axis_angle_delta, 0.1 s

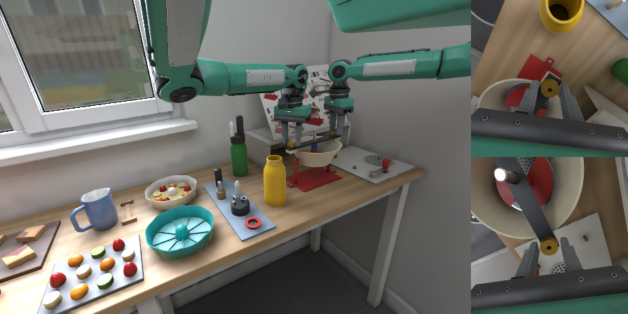R 559 -256 176, 0 -1 -100, 100 -10 0, 35. L 525 -54 177, -1 0 -100, 83 55 0, 35. Base. Camera -125 306 440, 90 -22 -39, -27 -96 -8

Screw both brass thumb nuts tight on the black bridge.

right position: 0.0 0.0 0.0; rotation: 0.00 0.00 1.00 12.5
left position: 0.0 0.0 0.0; rotation: 0.00 -0.05 1.00 12.6
base: 0.0 0.0 0.0
